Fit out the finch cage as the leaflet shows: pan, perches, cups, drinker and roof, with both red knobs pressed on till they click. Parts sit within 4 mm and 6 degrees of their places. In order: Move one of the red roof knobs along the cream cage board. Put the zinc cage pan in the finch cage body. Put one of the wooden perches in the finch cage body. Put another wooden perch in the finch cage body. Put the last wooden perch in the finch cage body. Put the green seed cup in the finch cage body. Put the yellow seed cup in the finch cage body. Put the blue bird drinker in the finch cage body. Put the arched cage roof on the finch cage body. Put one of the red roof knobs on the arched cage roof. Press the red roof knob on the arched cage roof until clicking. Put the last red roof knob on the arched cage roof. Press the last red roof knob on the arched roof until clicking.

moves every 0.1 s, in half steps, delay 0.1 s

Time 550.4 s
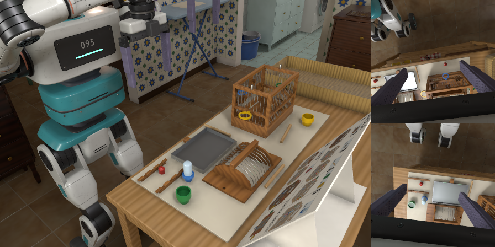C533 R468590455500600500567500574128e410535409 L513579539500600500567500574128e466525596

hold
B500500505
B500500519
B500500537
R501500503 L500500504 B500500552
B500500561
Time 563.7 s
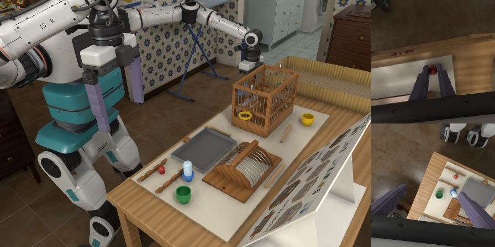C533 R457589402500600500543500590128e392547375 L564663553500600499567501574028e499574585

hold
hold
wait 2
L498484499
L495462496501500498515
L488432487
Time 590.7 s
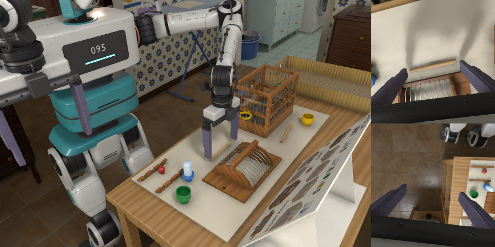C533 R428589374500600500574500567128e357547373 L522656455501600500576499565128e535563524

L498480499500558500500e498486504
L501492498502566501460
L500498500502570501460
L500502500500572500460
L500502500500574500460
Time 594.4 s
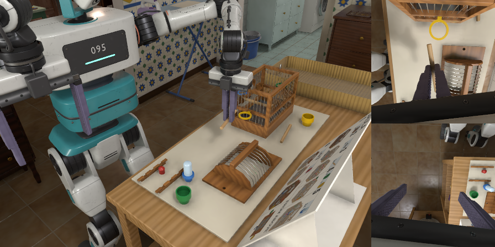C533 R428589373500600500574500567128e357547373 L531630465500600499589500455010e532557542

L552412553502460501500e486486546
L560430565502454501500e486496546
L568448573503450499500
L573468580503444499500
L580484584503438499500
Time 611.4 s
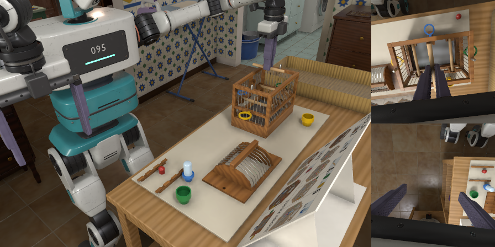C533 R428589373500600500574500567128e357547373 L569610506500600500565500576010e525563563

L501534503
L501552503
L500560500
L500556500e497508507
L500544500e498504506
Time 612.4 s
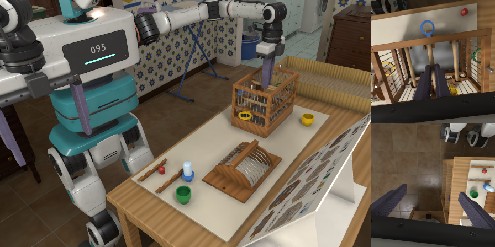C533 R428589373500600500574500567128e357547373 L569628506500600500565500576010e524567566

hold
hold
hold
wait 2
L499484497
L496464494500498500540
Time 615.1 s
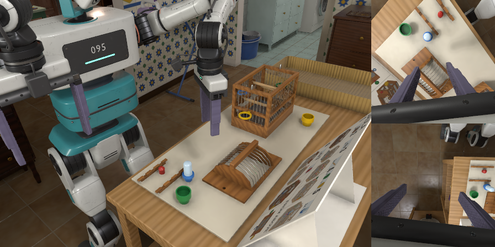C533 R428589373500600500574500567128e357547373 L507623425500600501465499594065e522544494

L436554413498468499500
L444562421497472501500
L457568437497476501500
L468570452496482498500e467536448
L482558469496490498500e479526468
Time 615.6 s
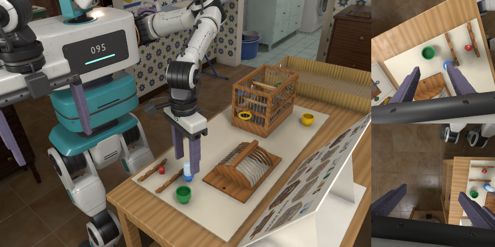C533 R428589373500600500574500567128e357547373 L491639405500600501442499581065e511554473

L492538484498494499500
L499520493
hold
hold
hold
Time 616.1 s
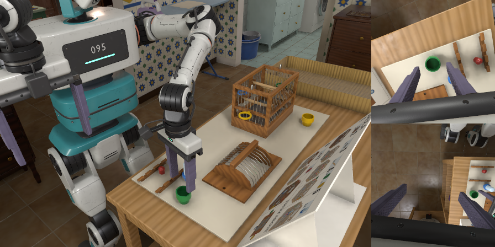C533 R428589373500600500574500567128e357547373 L489646401500600500438500579065e509557470

hold
L502506501
L502514501
L500526500
L501536498499500502500
L500542500
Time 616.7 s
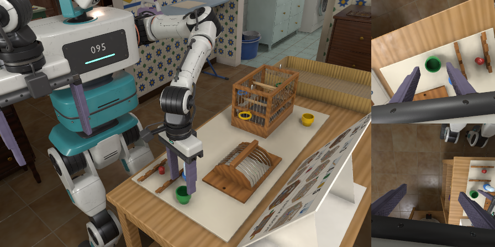C533 R428589373500600500574500567128e357547373 L489650401500600500439500579065e509560470

L502540501
L500530500
L501520498500500500495
hold
L500502500500500500495
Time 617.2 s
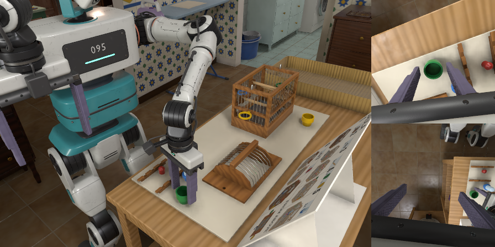C533 R428589373500600500574500567128e357547373 L490658401499600500439500579065e509564469

hold
L500500500498500499495
hold
hold
hold
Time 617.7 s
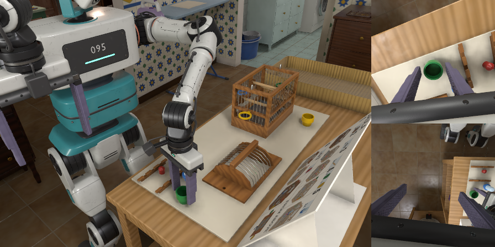C533 R428589373500600500574500567128e357547373 L490658401500600499439501579055e510564469

L500500500502500501495
hold
L500500500500500500495
hold
L500500500500500500495
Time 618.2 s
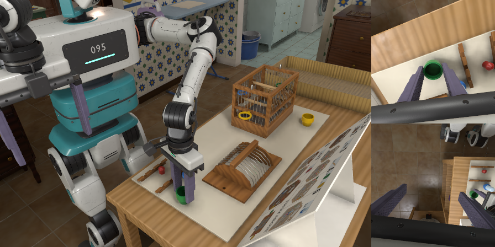C533 R428589373500600500574500567128e357547373 L490658401500600500439500579045e510564469

hold
L499496502500500500495
L499482502500500500504
L500464500e498474504
L502434501e500458511
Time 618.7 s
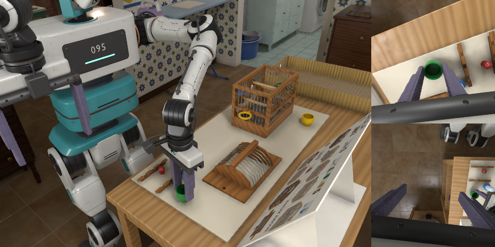C533 R428589373500600500574500567128e357547373 L490653401500600500439500579044e510561470

L504408506e503446519
L514398519
L526406532
L538422550502498501500
L552434564502496501500
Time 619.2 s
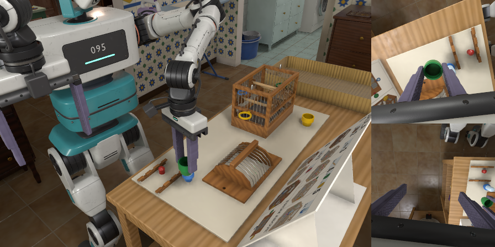C533 R428589373500600500574500567128e357547373 L495630408500600499438500579044e515548480

L562446577500496500500e541464584
L569454586500496500500e541470595
L571456591503496499500e537480595
L573458592503496499500e532486597
L571460591502496501500e525492597
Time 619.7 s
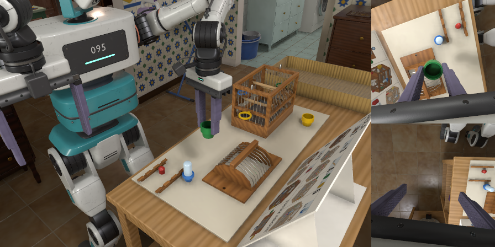C533 R428589373500600500574500567128e357547373 L513617431500600499435501576044e525541506

L571458591502496501500e519498596
L573458590503496499500e512502591
L573458590503496499500e508506587
L573458590502496501500e503508583
L573458590502496501500
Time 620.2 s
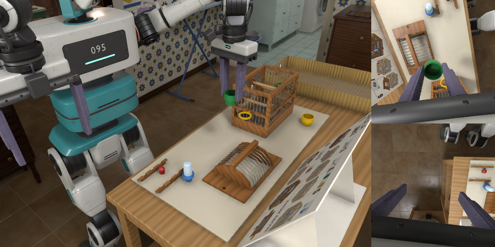C533 R428589373500600500574500567128e357547373 L532605456499600499433501574044e528542532

L573460590503496499500
L573462592503496499500
L574468593503496499500
L576474594503496499500e491518553
L576484594503494499500e491518548
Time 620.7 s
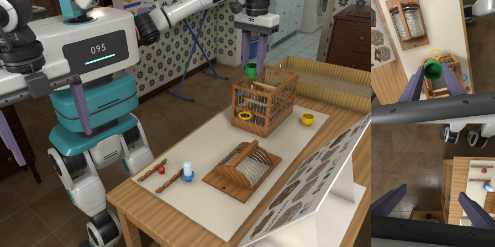C533 R428589374500600500574500567128e357547373 L552596481499600499430500571044e527548550

L578492594e491522544
L580498595501496498500
L579500597501496498500
L579500597503494499500
L579500597
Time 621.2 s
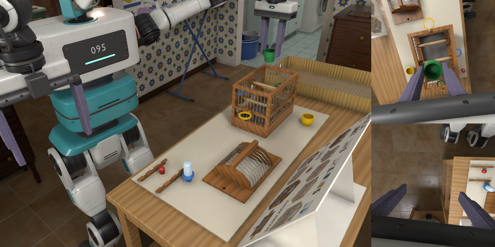C533 R428589374500600500574500567128e357547373 L572595507499600499427500568044e525554560

L578504594503496499500e495500507
L573510590502496496500
L567518579502496496500
L557526566503496499500
L541524547
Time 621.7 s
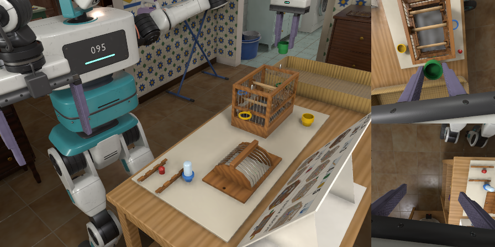C533 R428589374500600500574500567128e357547373 L590599530499600498425500566044e526555559

L525516528
L513508512
L505502504
L502500501501500498500
hold
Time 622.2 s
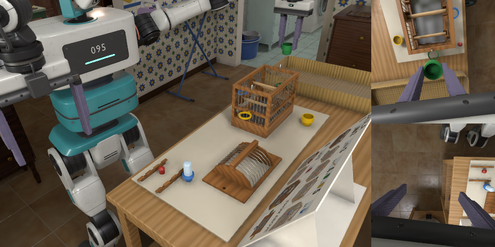C533 R428589373500600500574500567128e357547373 L593601534500600500424500566044e526556559

hold
L498506499500498500500
L496518498
L498542499
L500564500
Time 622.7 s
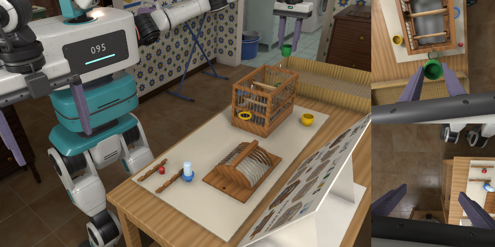C533 R428589373500600500574500567128e357547373 L593607534500600500424500565044e526558561

L500580500500498500500
L498588499
L498588499
L500584500
L500570500
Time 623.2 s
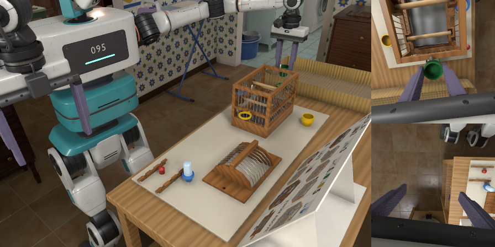C533 R428589374500600500574500567128e357547373 L593629534500600500423500564044e525566565

L500556500
L500542500
L500532500
L500520500
L500512500500500500514
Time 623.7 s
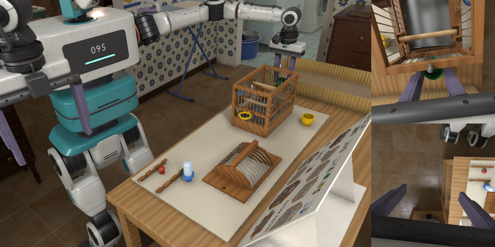C533 R428589373500600500574500567128e357547373 L593639534500600500423500564044e525569566

hold
L500502500
hold
hold
hold
L500482500500502500500
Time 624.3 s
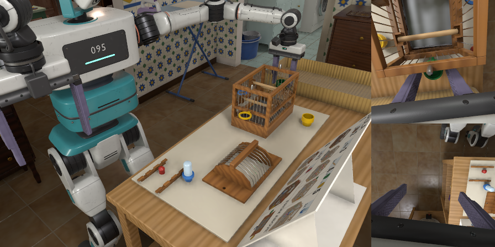C533 R428589373500600500574500567128e357547373 L593640534500600500423500564058e525569566

L501460498500504500507
L502428496500506500500
L504400491501508498500
L506388485503514499500
L509388478503520499500
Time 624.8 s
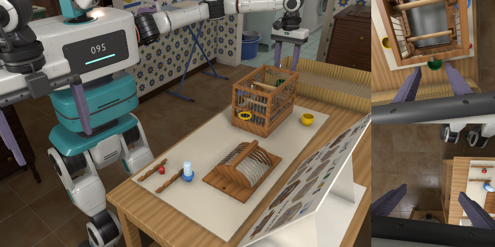C533 R428589374500600500574500567128e357547373 L594619532501600500428501570065e526564563

L512400466503530497500
L516420457503540497500
L523446444504550495500
L527472433503558493500
L530496426504564491500e511480446
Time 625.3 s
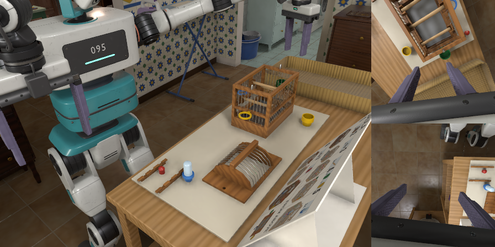C533 R428589373500600500574500567128e357547373 L599600519505600502462501592065e530555548

L532516420502568490500e512492449
L529536423501566492500e511506457
L526558431500560494500e509518467
L523578444499548493500e509528484
L518594456499538493500e509536495
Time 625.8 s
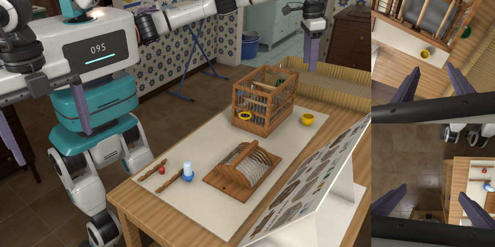C533 R428589373500600500574500567128e357547373 L606612499512599498518500598065e533557537

L513608469498528495500e508540501
L508612475497520497500
L506604485499514497500
L505588489498510499500
L503562493498506499500
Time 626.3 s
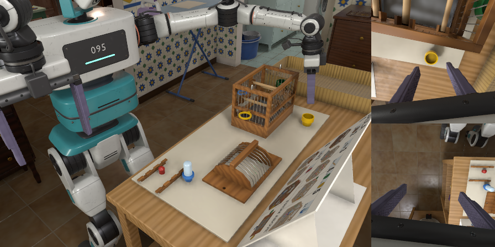C533 R428589373500600500574500567128e357547373 L608640493514599495536500593065e535568536

L502538494498504499500
L502516496
L500504500
hold
hold
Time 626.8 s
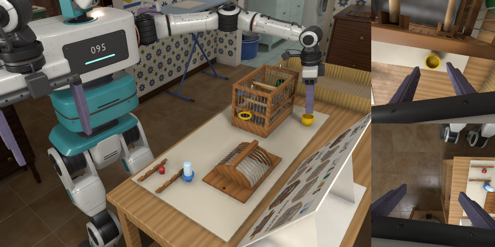C533 R428589373500600500574500567128e357547373 L609645493514599493538501593065e535570535

L500506500
L500514500503500499500
L500526500
L499538497
L500544500
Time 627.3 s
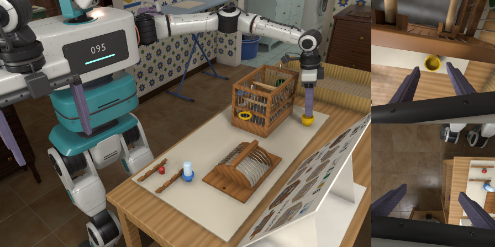C533 R428589373500600500574500567128e357547373 L609652492515599495538499593065e535572534

L500540500
L500530500
L500518500500500500495
L500508500
L500502500500500500495
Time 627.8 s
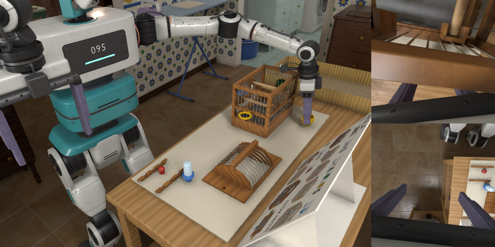C533 R428589373500600500574500567128e357547373 L609658493515599495538499593065e535576533

hold
L500500500500500500495
hold
L500500500500500500495
hold
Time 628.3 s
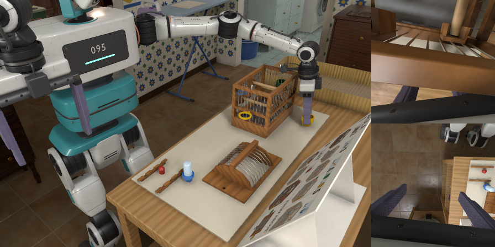C533 R428589373500600500574500567128e357547373 L609658493515599495538499593050e535576533

L500500500500500500495
hold
L500500500500500500495
hold
L500498500500500500495
L498484499500498500504e500486504
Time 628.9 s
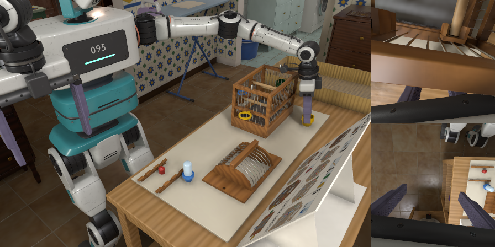C533 R428589373500600500574500567128e357547373 L609658493515599495538499593044e535576533

L496462498e498476510
L490430498500494500500e496464520
L484402498500490500500e497456524
L476386495500486500500e494454526
L470382494500484500500e493456523
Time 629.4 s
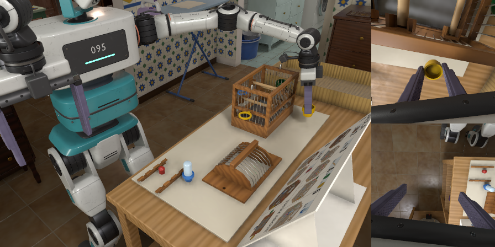C533 R428589373500600500574500567128e357547373 L606640492516599495532499595044e534566539

L464384492499480502500e491456516
L458386492501476503500
L447398487502470501500
L433412484500464500500
L419430482500454500500
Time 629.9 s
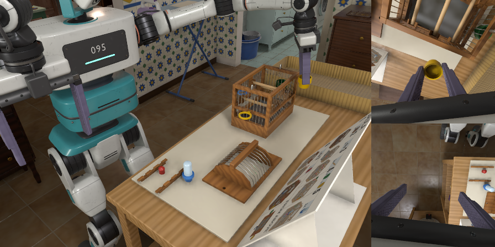C533 R428589373500600500574500567128e357547373 L594610489517599499509499600044e531556544

L405446479501446503500e489474511
L391466475501440503500e491476507
L383480474499436502500
L384498477499434502500
L391512477498438504500
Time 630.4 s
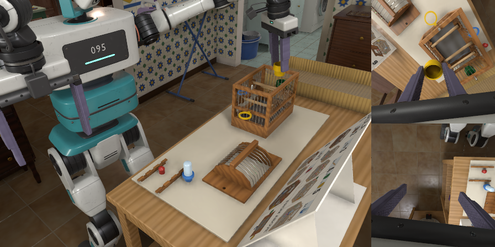C533 R428589373500600500574500567128e357547373 L567599483516598507457500590044e529551546

L405526479498448504500
L421534481499458502500
L447536487499470502500e501496492
L469528492501482503500
L486516497
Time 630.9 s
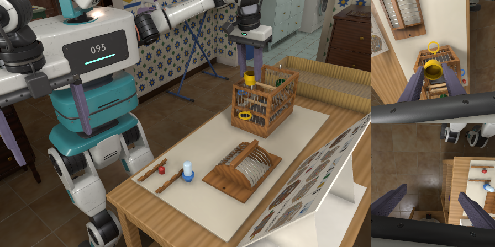C533 R428589373500600500574500567128e357547373 L546606478512599513425500566044e530550544

L496506498499498502500
hold
hold
L500508500
L500520500497500501500
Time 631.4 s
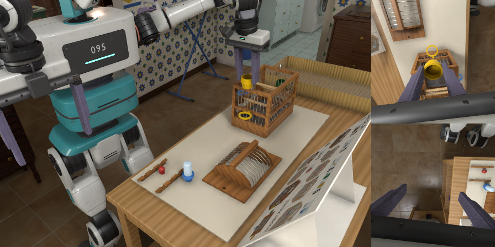C533 R428589373500600500574500567128e357547373 L545608478510599513424500565044e530550544

L500546500
L500570500
L501586498
L501588498
L500580500
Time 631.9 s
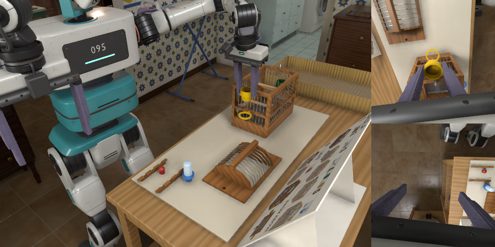C533 R428589373500600500574500567128e357547373 L545624478510599512424500565044e531557545

L500566500e503512499
L500550500
L498534499
L500522500
L500514500500500500514
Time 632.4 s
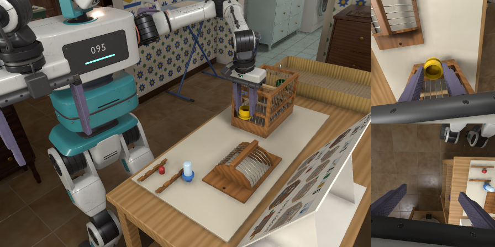C533 R428589373500600500574500567128e357547373 L545639478510599512424500565044e532560544

L500506500
hold
hold
hold
L500500500
hold
